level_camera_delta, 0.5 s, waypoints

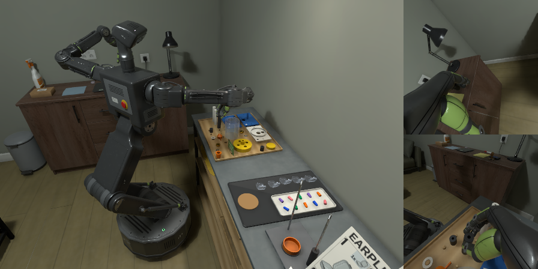R 97 701 1280, -44 85 -29, -56 -1 83, 13, tips 15 33 124, 24 60 125, 6 62 125, -10 41 57, -22 41 52. L -547 431 1642, 0 100 0, -64 0 -77, 96, tips 15 12 123, 21 -106 124, 4 -106 125, -13 -107 122, -28 -104 102. Base. Camera 815, -1 55 84, 100 3 0

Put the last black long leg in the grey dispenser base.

R505417484500534500487t502515495i499494498m500493498r499500500l500500499 L500500500 B500500500
